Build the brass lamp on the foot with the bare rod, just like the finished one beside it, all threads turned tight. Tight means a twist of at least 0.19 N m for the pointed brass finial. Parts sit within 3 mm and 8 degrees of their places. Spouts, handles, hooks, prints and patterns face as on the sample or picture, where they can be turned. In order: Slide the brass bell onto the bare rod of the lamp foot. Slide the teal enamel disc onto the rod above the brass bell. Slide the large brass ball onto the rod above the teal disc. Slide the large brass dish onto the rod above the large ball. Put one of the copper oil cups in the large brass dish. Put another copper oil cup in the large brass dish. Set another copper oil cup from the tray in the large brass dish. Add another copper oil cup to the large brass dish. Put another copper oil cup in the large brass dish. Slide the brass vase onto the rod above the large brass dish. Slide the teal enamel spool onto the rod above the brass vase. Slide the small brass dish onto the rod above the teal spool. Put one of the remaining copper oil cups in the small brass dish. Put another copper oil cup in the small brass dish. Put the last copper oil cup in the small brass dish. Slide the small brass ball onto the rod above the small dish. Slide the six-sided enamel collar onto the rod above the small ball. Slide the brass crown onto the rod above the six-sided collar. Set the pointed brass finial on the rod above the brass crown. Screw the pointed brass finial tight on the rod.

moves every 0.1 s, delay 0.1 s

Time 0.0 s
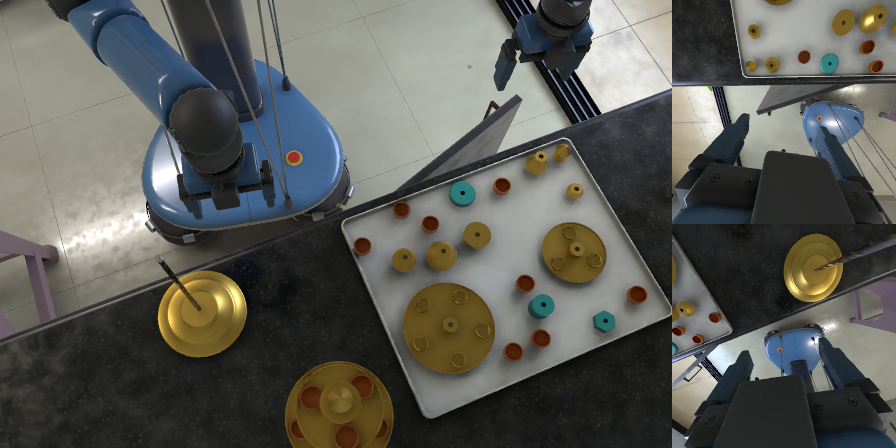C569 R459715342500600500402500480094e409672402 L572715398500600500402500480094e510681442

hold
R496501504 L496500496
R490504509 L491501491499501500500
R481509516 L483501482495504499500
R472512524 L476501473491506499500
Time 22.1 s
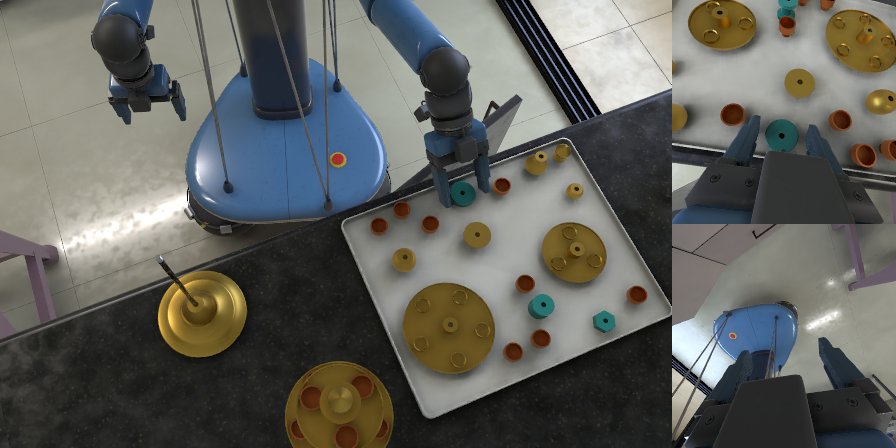C569 R409768409500600500400500491094e403727487 L553761366525577441408500461065e508734473

hold
hold
L500500500500499500472
hold
hold
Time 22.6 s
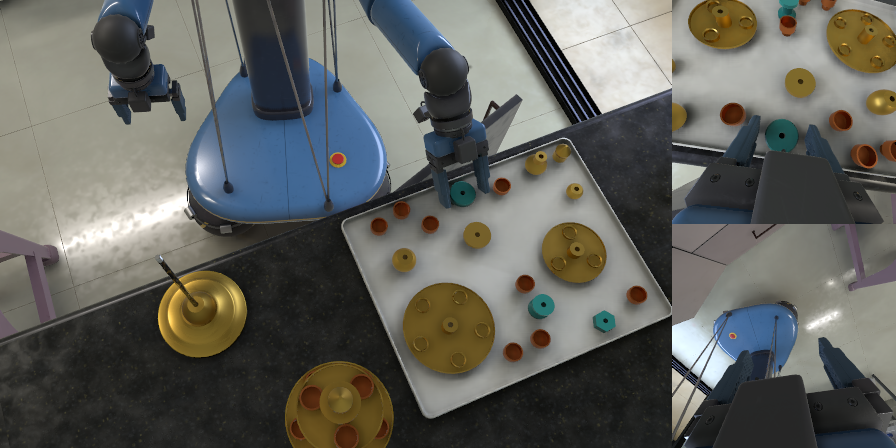C569 R409768409500600500400500491094e403727487 L553761366526577441408500460065e508734473

hold
hold
hold
L500495500
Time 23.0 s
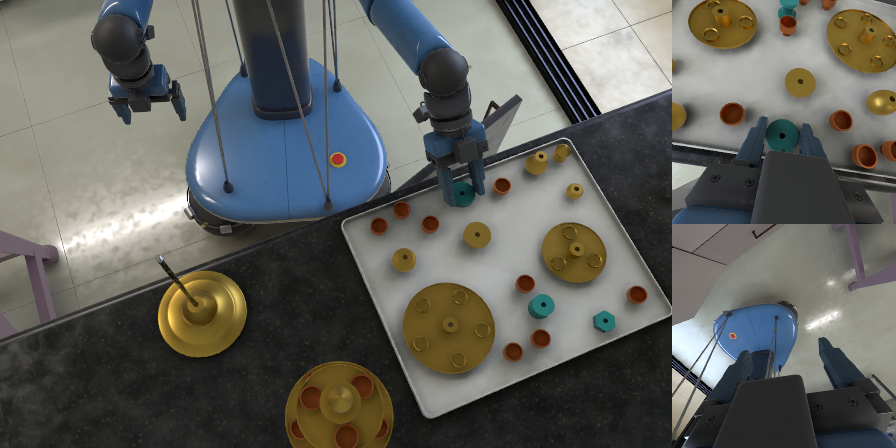C569 R409768409500600500400500491094e403727487 L553761366526577441408500460047e508734473

L500488500
L495478497
L487471494
L477467489
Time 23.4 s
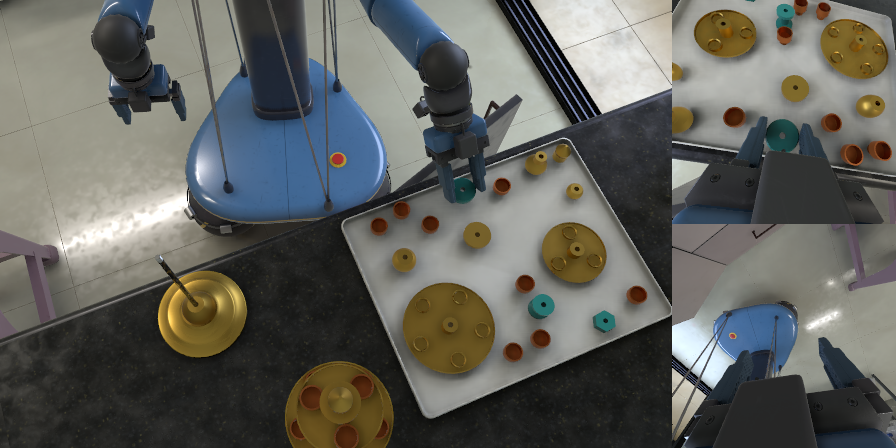C569 R409768409500600500400500491094e403727487 L552755366526577441408500460047e508734472

L468468483
L462471479
L461473477
L461474477
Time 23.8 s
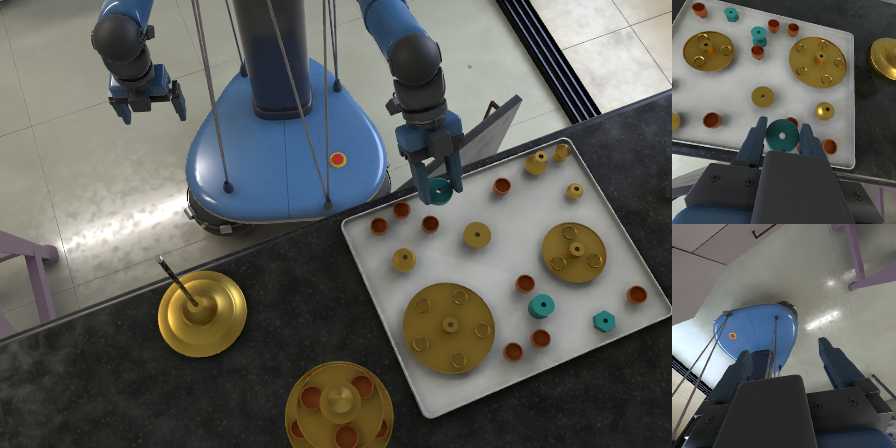C569 R409768409500600500400500491094e403727487 L537741358526577441409500460047e513735463

L461474477
L460473477
L460473476
L461473477
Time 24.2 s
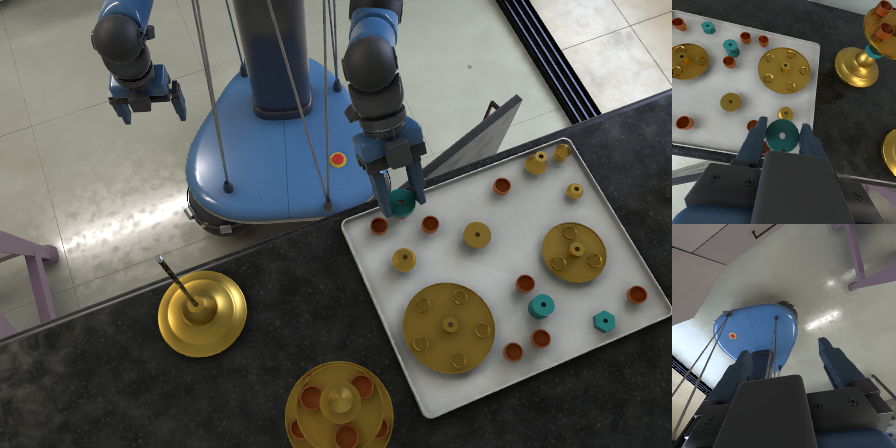C569 R409768409500600500400500491094e403727487 L520730347526577441409500460047e512734447

L461473478
L461472478
L460471478
L460472480
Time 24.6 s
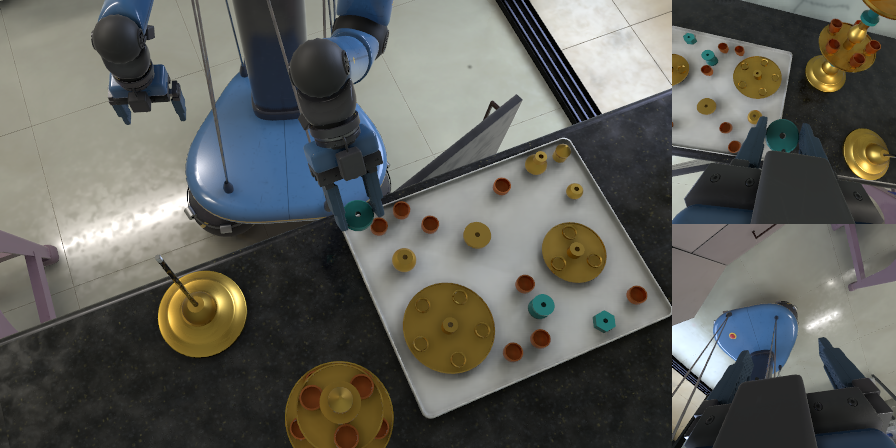C569 R409768409500600500400500491094e403727487 L503718337526577441409500460047e505730429

L460472481
L460471481
L460471481
L460472482
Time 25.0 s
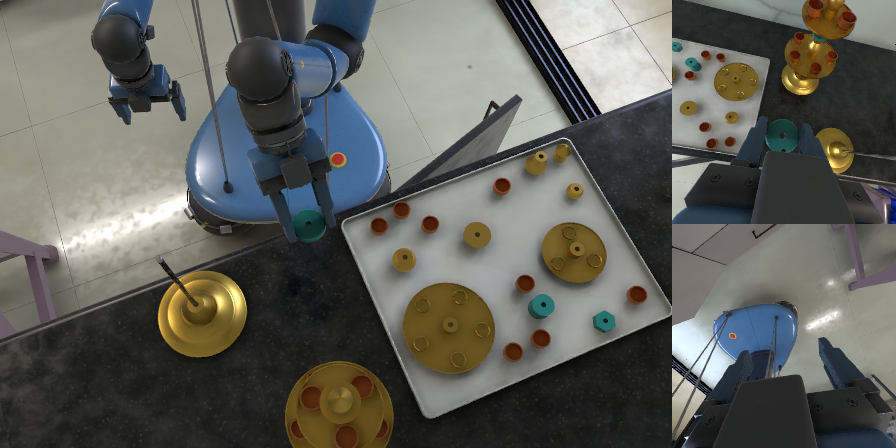C569 R409768409500600500400500491094e403727487 L486706328526577441409500459047e494721414

L459472483
L458472484
L458473484
L457474484
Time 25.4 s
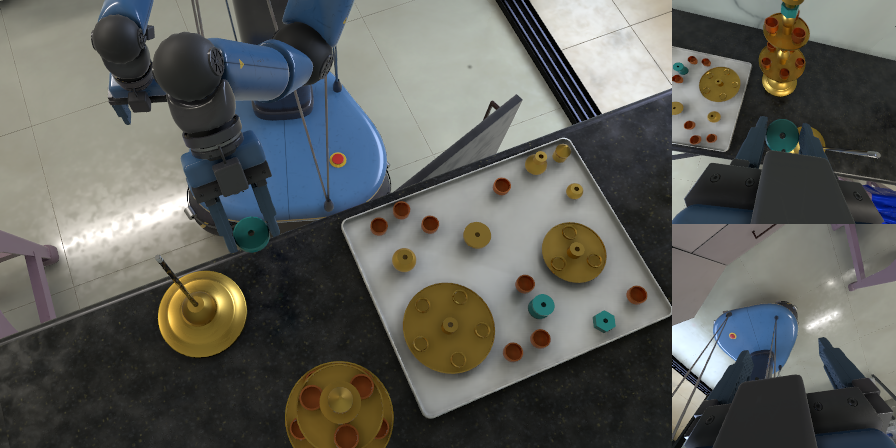C569 R409768409500600500400500491094e403727487 L468694320526577441409500459047e481708403

L456476485
L459482487
L464488488
L472494490
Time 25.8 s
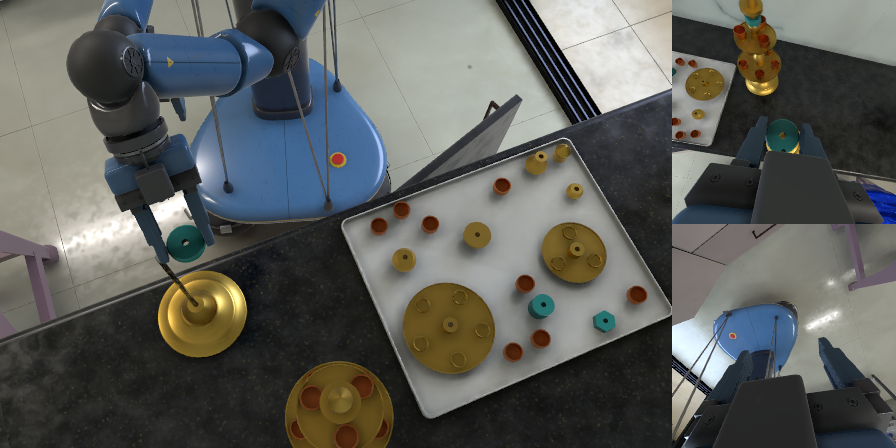C569 R409768409500600500400500491094e403727487 L449685313526577441409500459047e470694397

L481500493
L490502496
L496501498
hold
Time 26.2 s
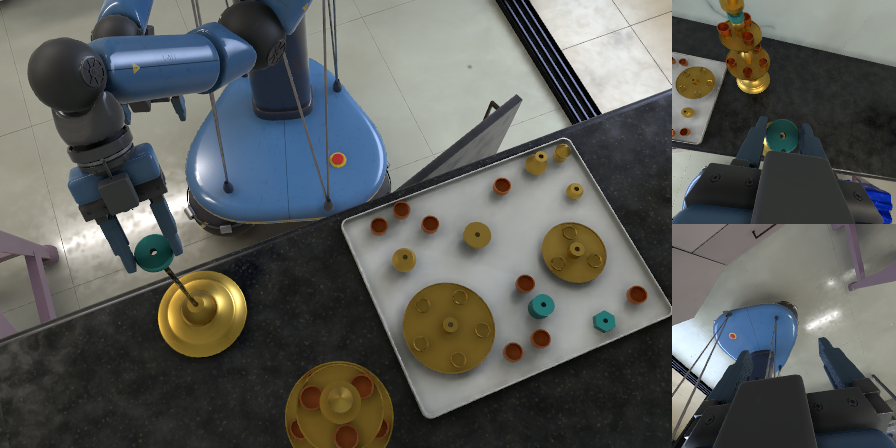C569 R409768409500600500400500491094e403727487 L442685310526577441408500460047e465688396

hold
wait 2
L501501501
L501502501
L500503501
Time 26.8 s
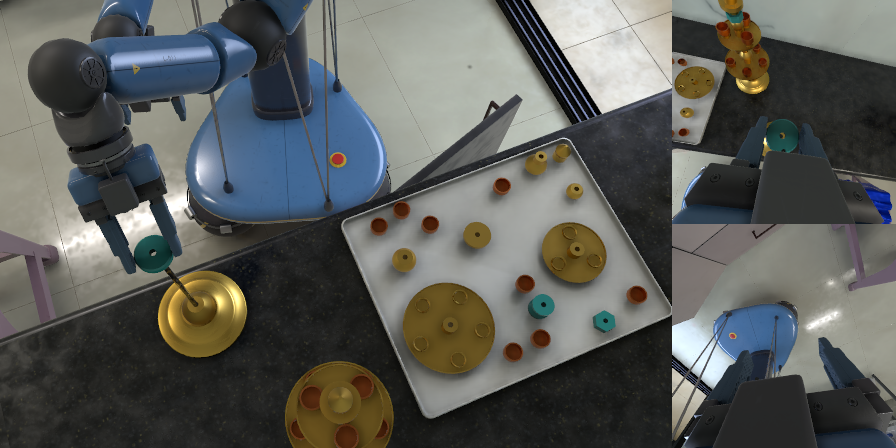C569 R409768409500600500400500491094e403727487 L442685310526577441408500460047e465688396

L500503501
L500504501
L500505500
L500509500
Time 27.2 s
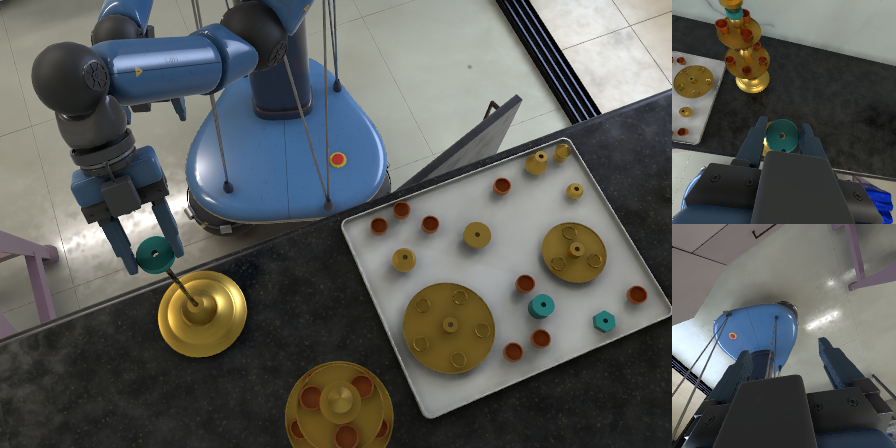C569 R409768409500600500400500491094e403727487 L442687310526577441408500460047e466690396

L500514500
L500523500
L500531501
L500541501
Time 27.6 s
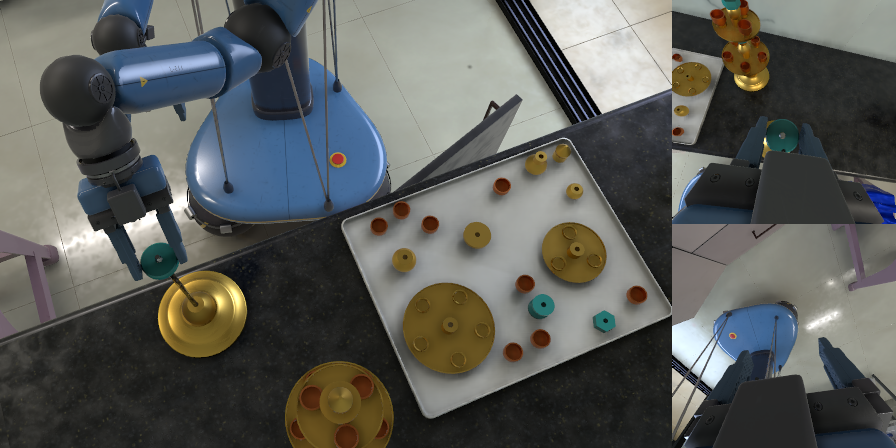C569 R409768409500600500400500491094e403727487 L442694310526577441408500460047e467693398

L500548500
L500552500
L501554501
L500554501
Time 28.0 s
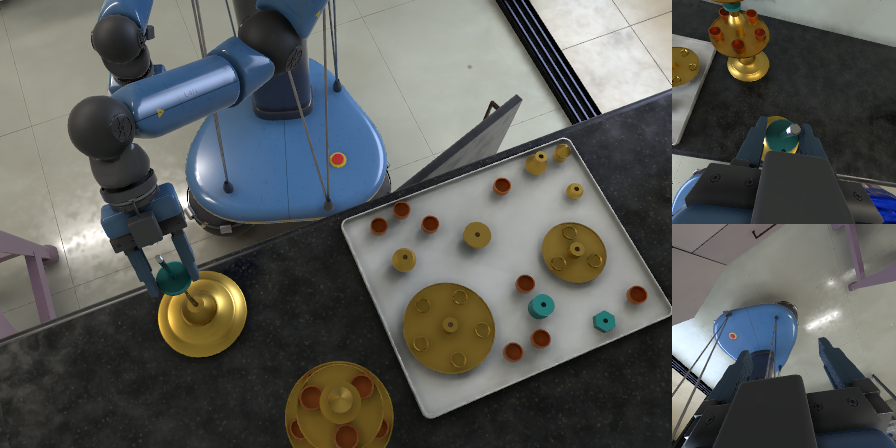C569 R409768409500600500400500491094e403727487 L442714310526577441409500460047e471702403

L500553501
L500546500
L500538500
L500527501
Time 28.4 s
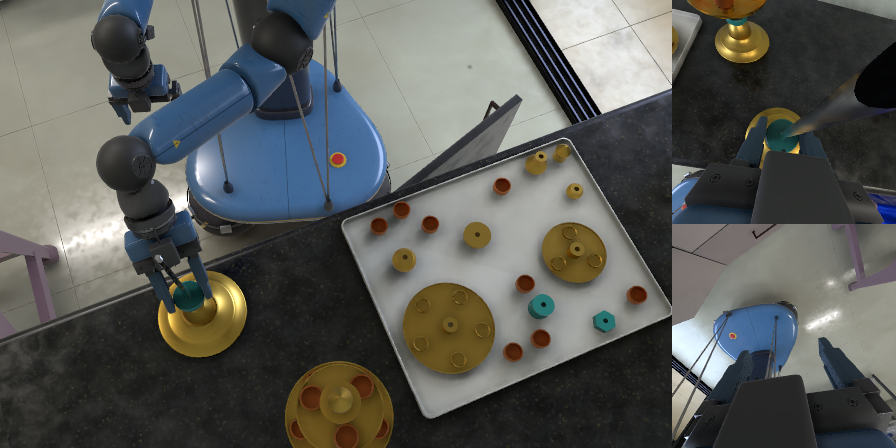C569 R409768409500600500400500491094e403727487 L442737310526576441409500460047e474708408

L500517501
L500507500
L500502500
hold
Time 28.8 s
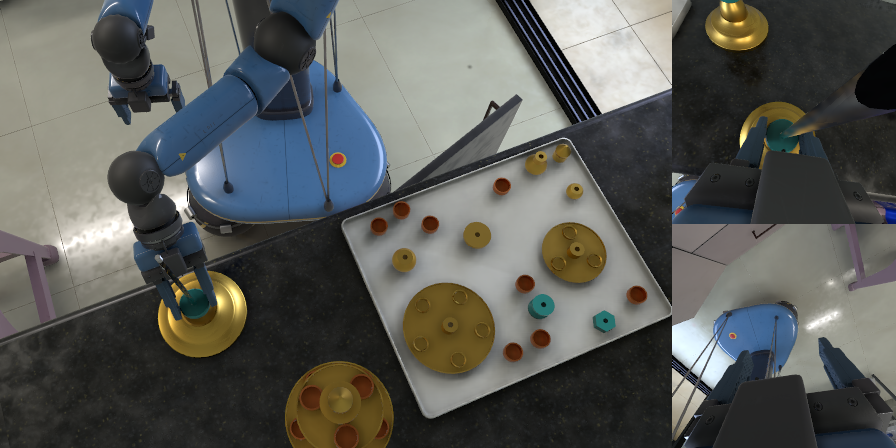C569 R409768409500600500400500491094e403727487 L442746310526576441408500460047e475709409

L500500501
hold
hold
L500500500500500500513
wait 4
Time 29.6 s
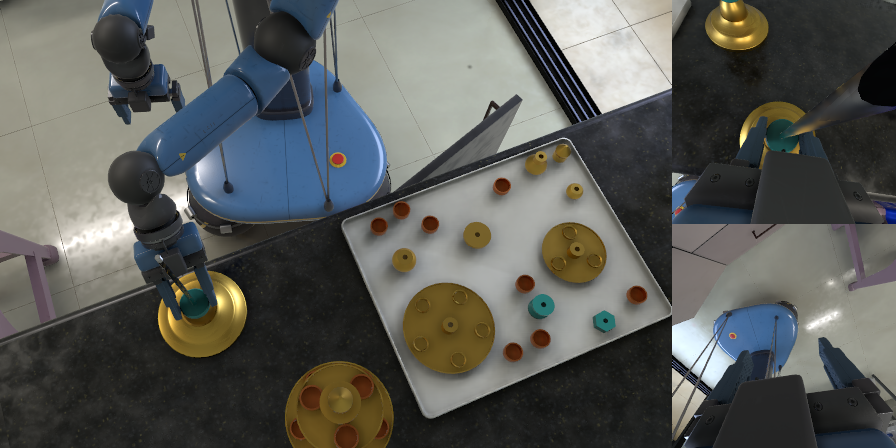C569 R409768409500600500400500491094e403727487 L442746310526576441408500460049e475709409

hold
L500499501
L498493505
L497487512
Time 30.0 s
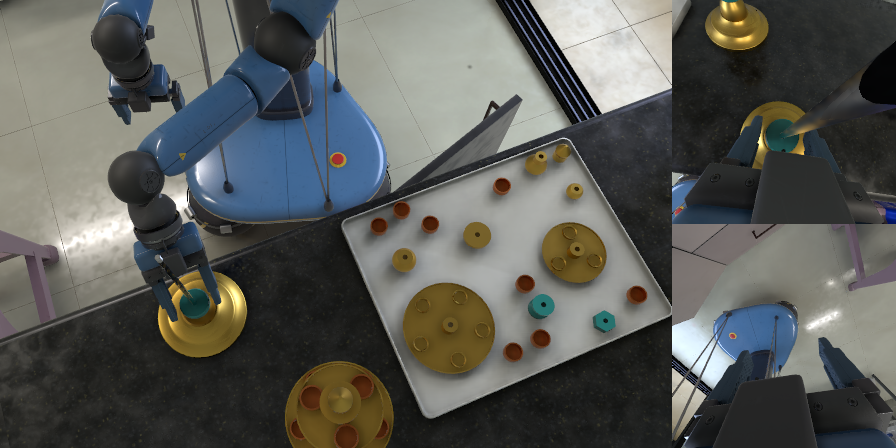C569 R409768409500600500400500491094e403727487 L442746311526576441408500460060e475709409

L499484524
L504485535
L516490540
L529496540
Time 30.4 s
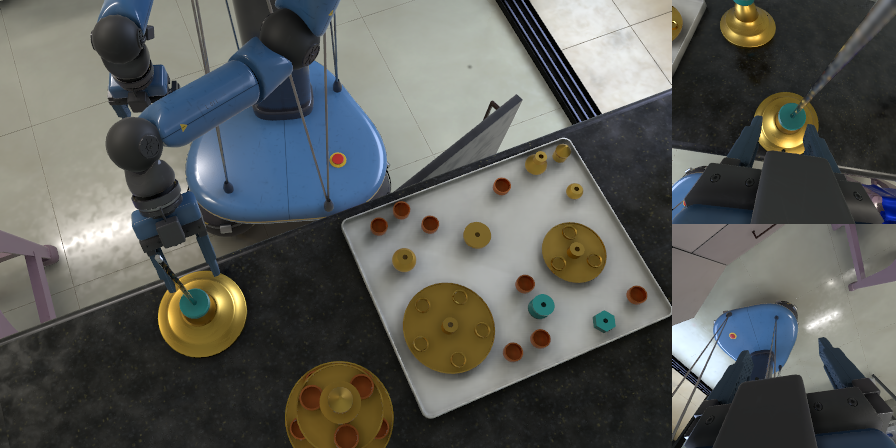C569 R409768409500600500400500491094e403727487 L442739322525576441408499460060e476714415

L541499532
L548498522
L552497512
L554496506
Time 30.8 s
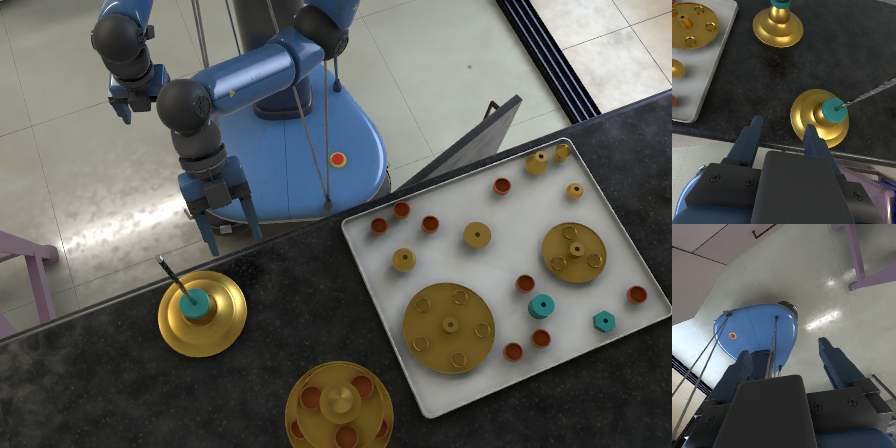C569 R409768409500600500400500491094e403727487 L460738335525576441408499460060e488725427

L555497501
L555498498
L554500496
L553503496
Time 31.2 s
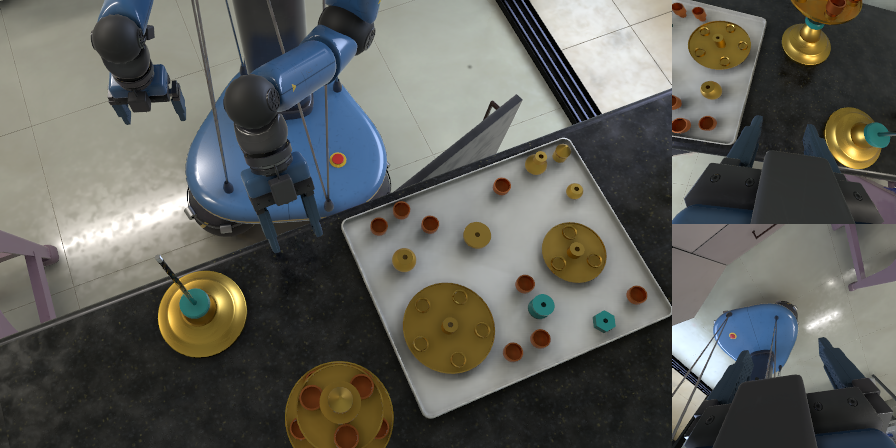C569 R409768409500600500400500491094e403727487 L484737336525577441408499460060e499730433

L553507496
L552511496
L550514496
L548517497
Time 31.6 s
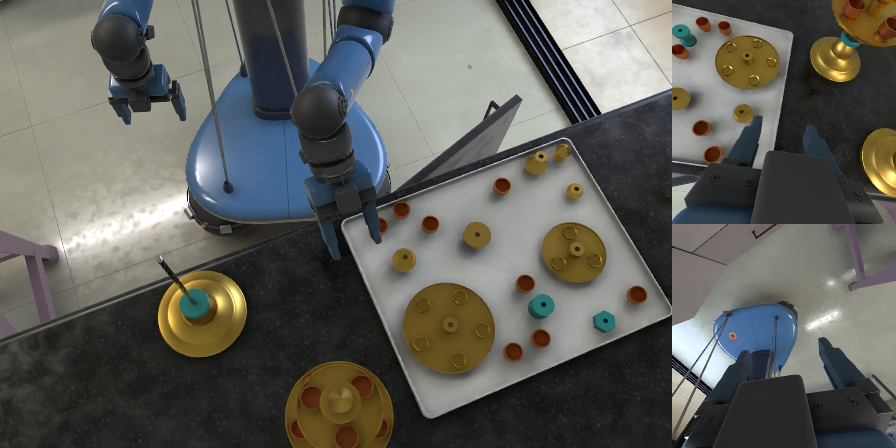C569 R409768409500600500400500491094e403727487 L507741334525577441408500460060e507732438

L541518498
L533517499
L523513500
L514509501
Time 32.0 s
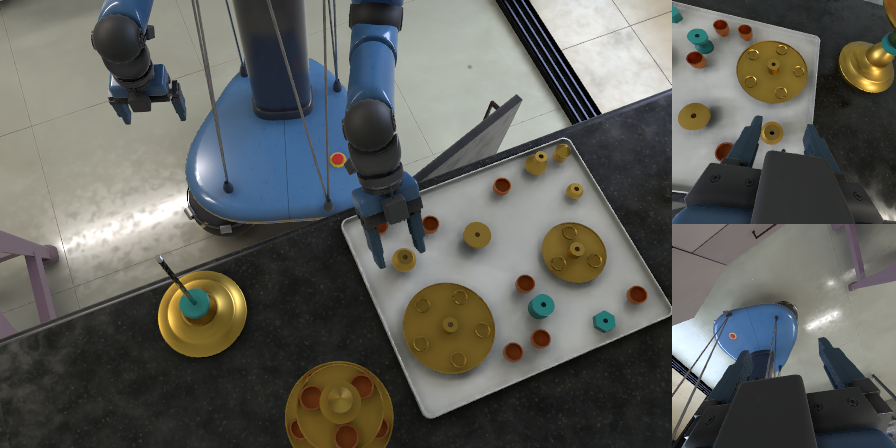C569 R409768409500600500400500491094e403727487 L524749334525577441408500460060e512734442

L506505500
hold
hold
L500500500
hold
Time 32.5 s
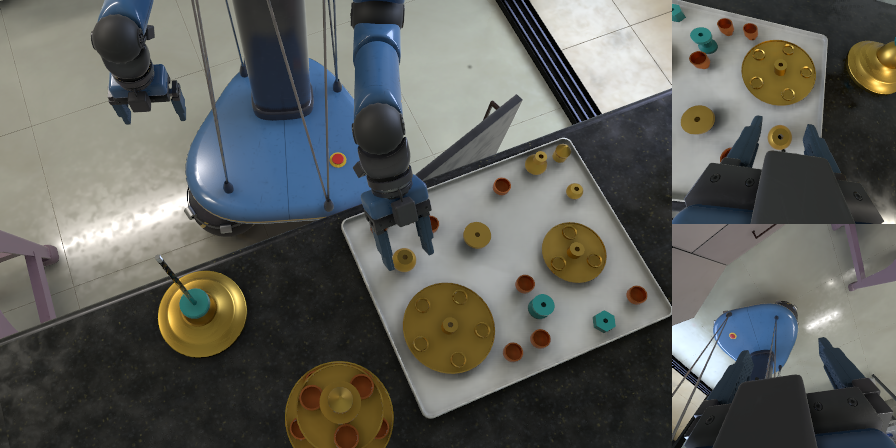C569 R409768409500600500400500491094e403727487 L526751334526576441408500460060e513734443

hold
L500504501
L499508501
L499512500
L500515500
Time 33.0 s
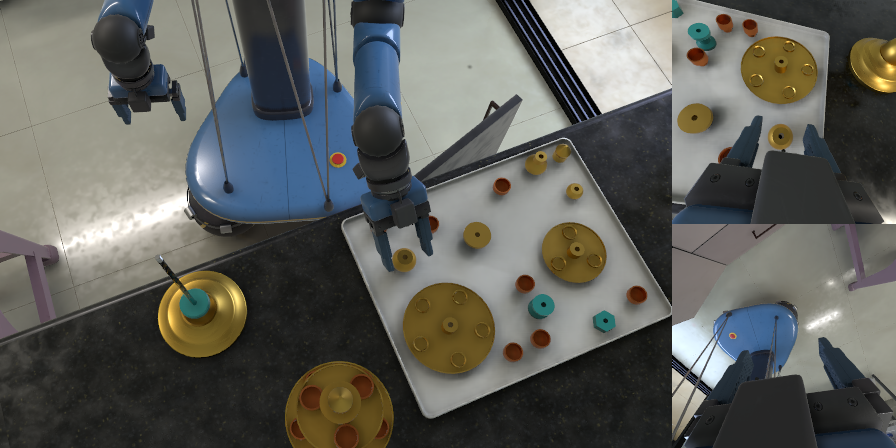C569 R409768409500600500400500491094e403727487 L526753334526577441408500460060e513734444

L500517500
L500515500
L500509500
L500504500
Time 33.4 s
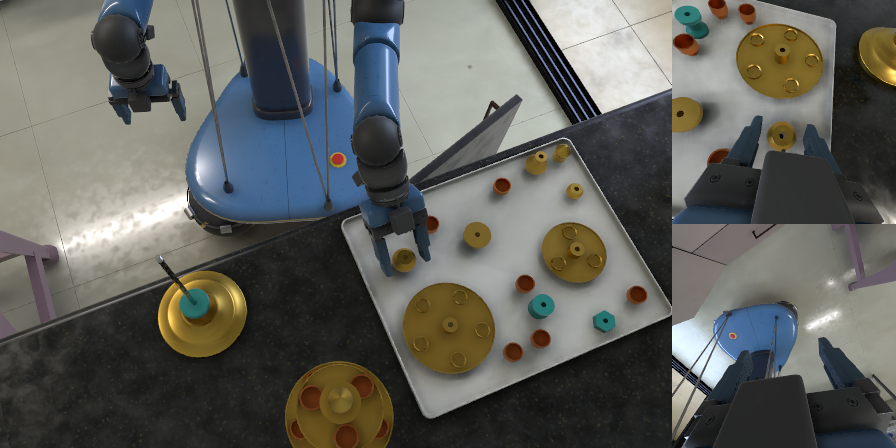C569 R409768409500600500400500491094e403727487 L526760334526577441408500460060e513734446

L500501500
hold
hold
L500500500500501500472
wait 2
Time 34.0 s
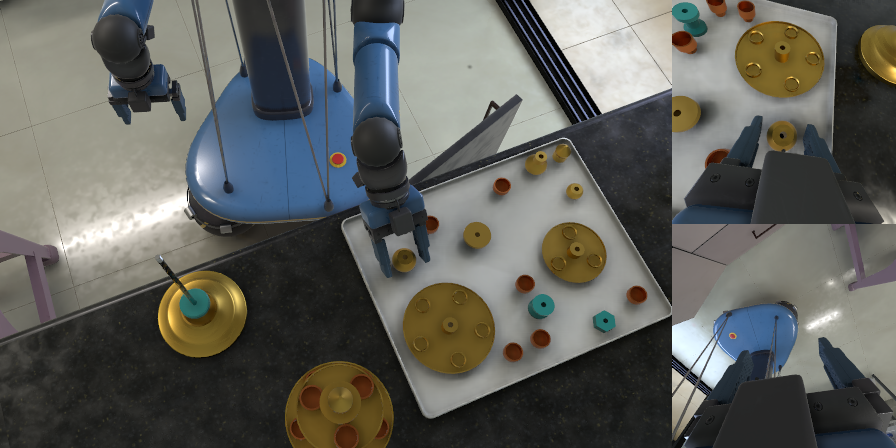C569 R409768409500600500400500491094e403727487 L526761334525576441408500460060e513734446

hold
hold
hold
hold
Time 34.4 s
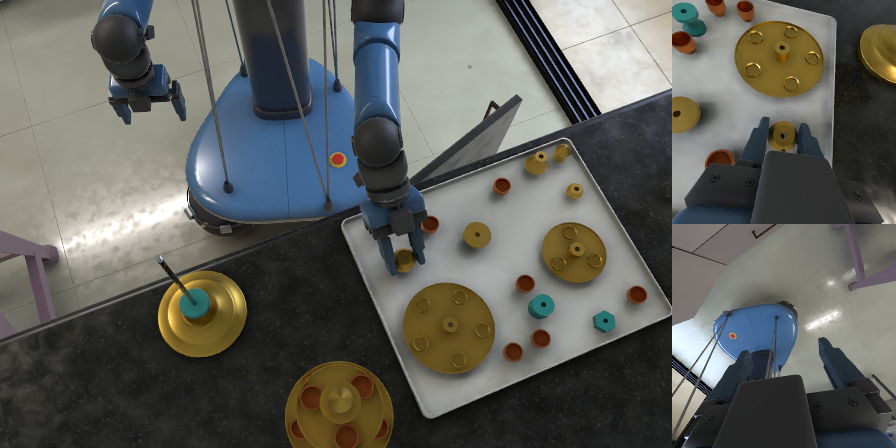C569 R409768409500600500400500491094e403727487 L526761334525576441408500461041e513734446

hold
L500495500
L500488500
L495476499
L486466497
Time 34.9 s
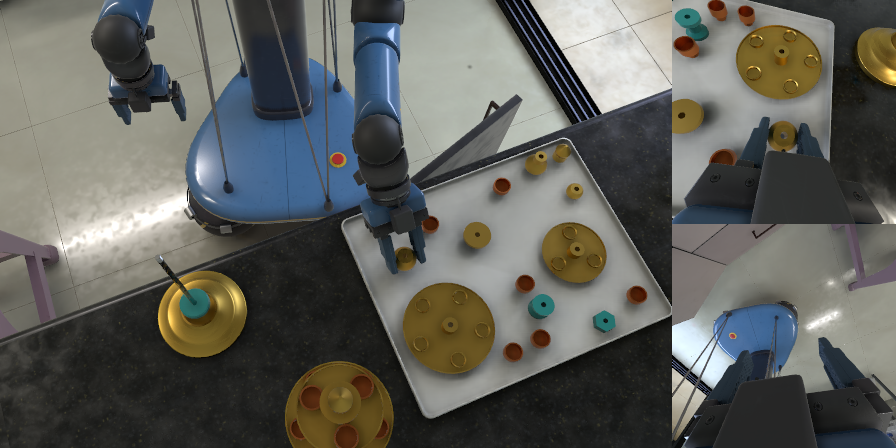C569 R409768409500600500400500491094e403727487 L526757334525577441408500461041e513734446

L476460494
L469460492
L465460490
L463461490
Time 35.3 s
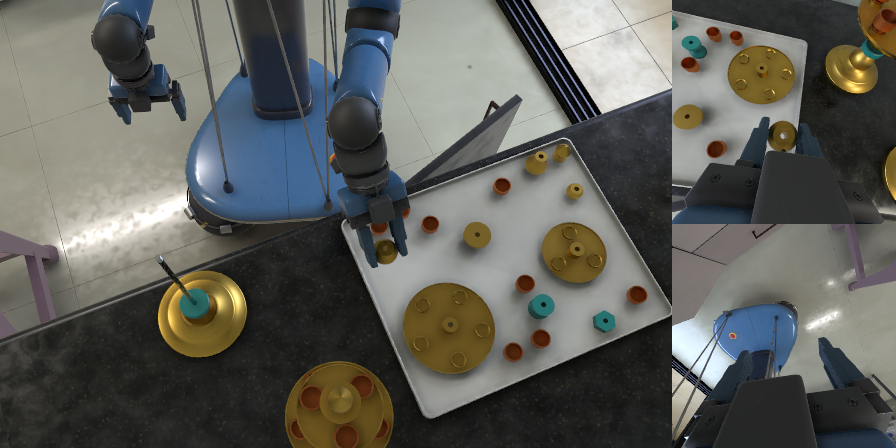C569 R409768409500600500400500491094e403727487 L515741331525577441408500461041e511733438

L461462490
L461462490
L462462490
L462462490
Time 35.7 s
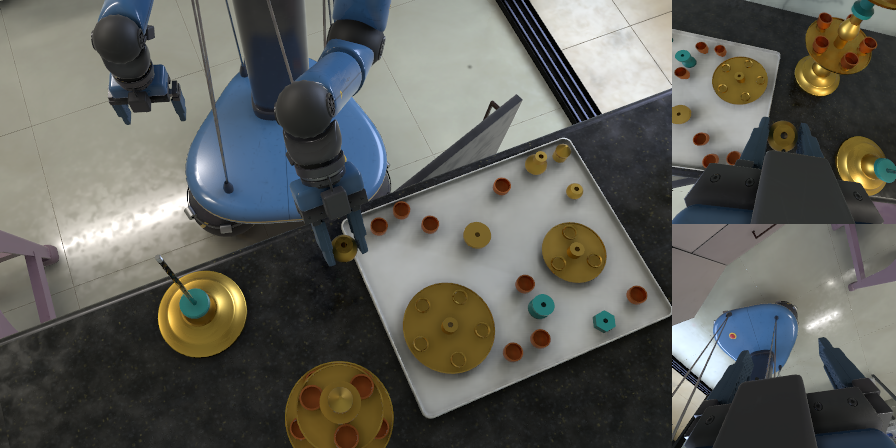C569 R409768409500600500400500491094e403727487 L498724326525577441408500460041e503728424

L461463490
L461463490500500500500
L461463490
L460463490
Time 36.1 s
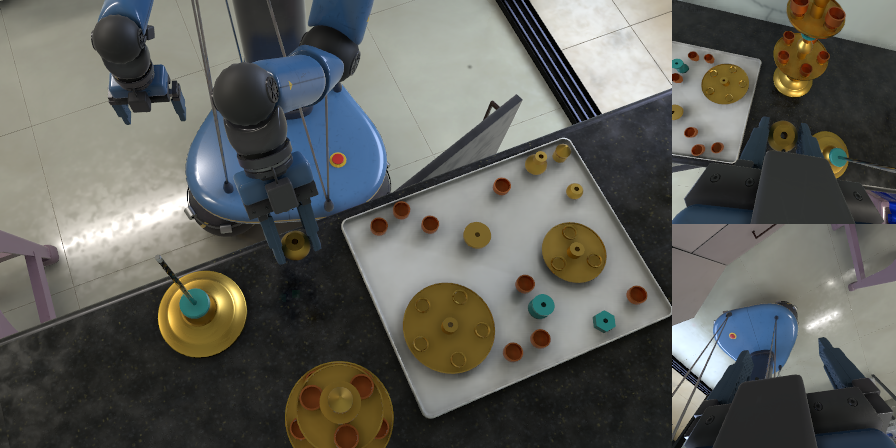C569 R409768409500600500400500491094e403727487 L481708321526577441408500460041e492719411

L460464490
L460464490
L458466490
L457469489
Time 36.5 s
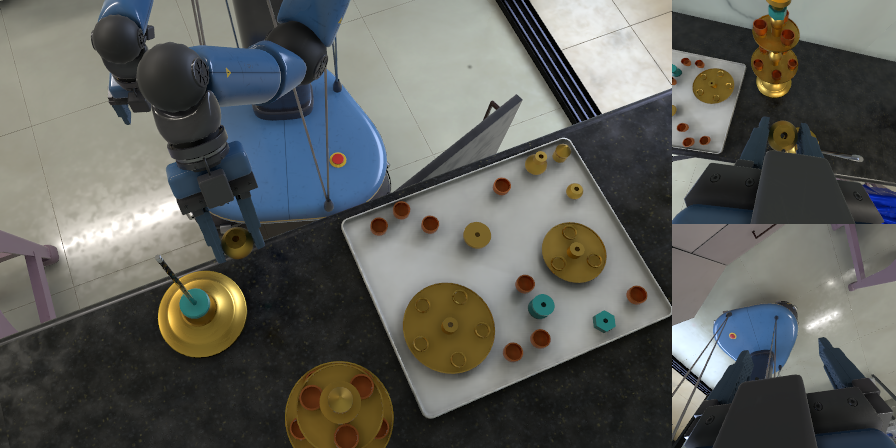C569 R409768409500600500400500491094e403727487 L464693316526577441408500460041e479705401

L458475489
L462483491
L470491493
L480498495
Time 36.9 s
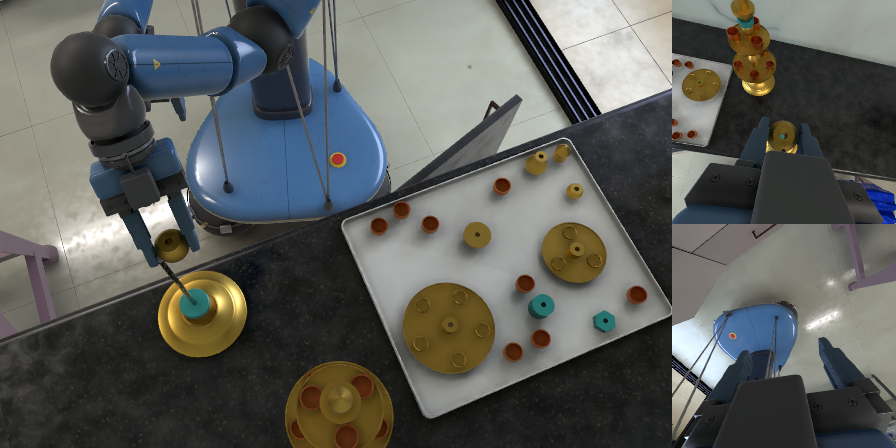C569 R409768409500600500400500491094e403727487 L446684311526577441408500460041e468691396

L489502498
hold
hold
L500499500
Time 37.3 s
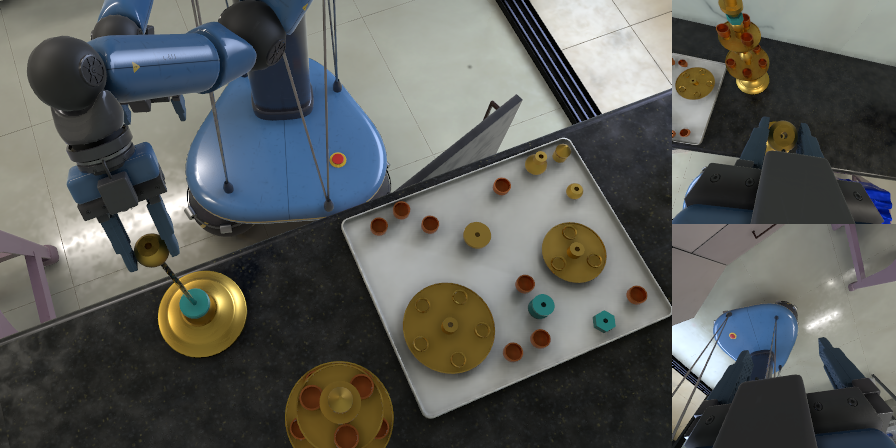C569 R409768409500600500400500491094e403727487 L442684310526577441408500460041e465688396

hold
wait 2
L501500501
L501502501
L500503501
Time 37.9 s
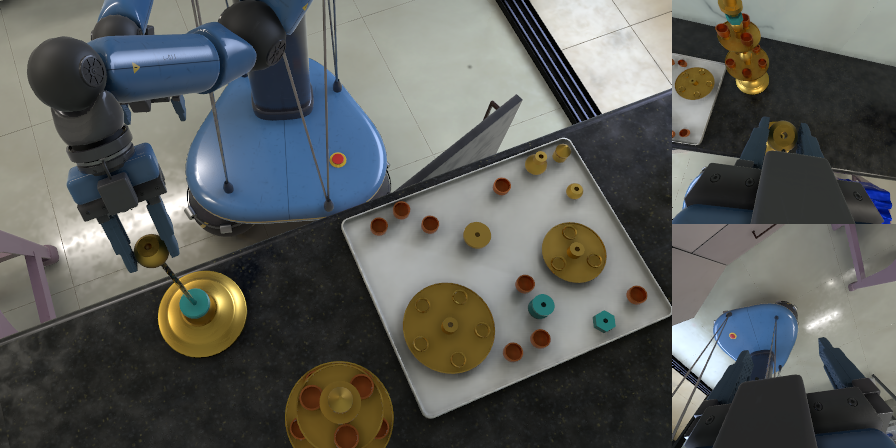C569 R409768409500600500400500491094e403727487 L442684310525577441408500460041e465688396

L500503501
L500503501
L500504500
L500508500
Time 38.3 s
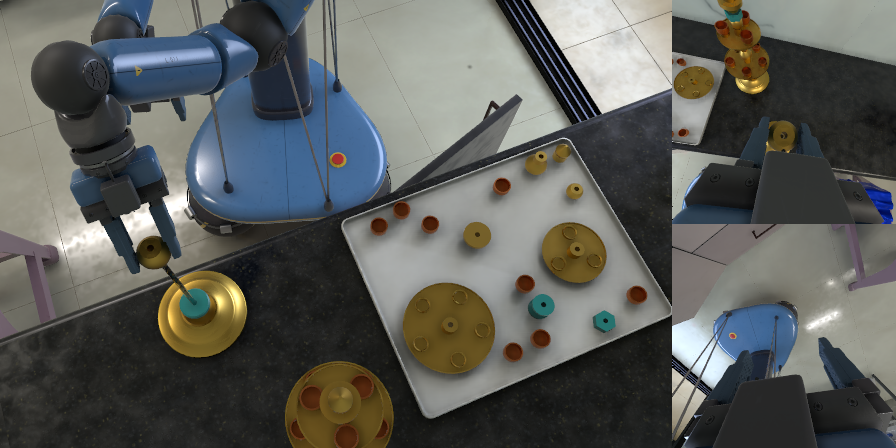C569 R409768409500600500400500491094e403727487 L442686310526577441408500460041e465689396

L500513501
L500521501
L500529501
L500538501
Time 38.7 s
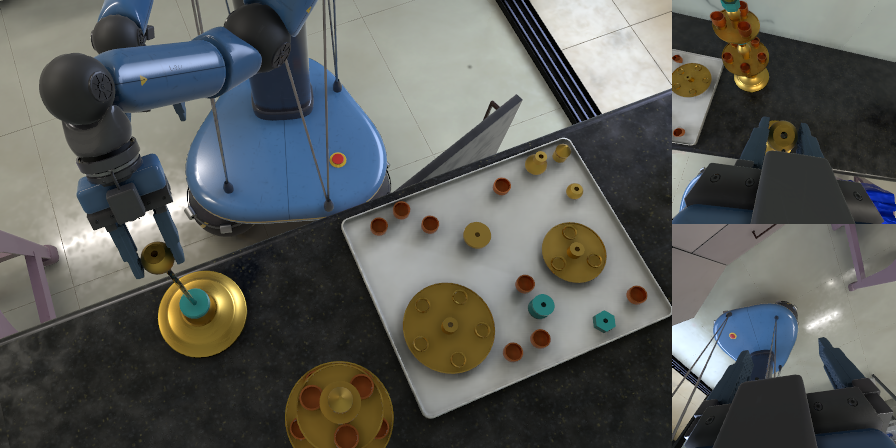C569 R409768409500600500400500491094e403727487 L442693310525577441408500460041e467692398

L500545500
L500549500
L500551501
L500552501
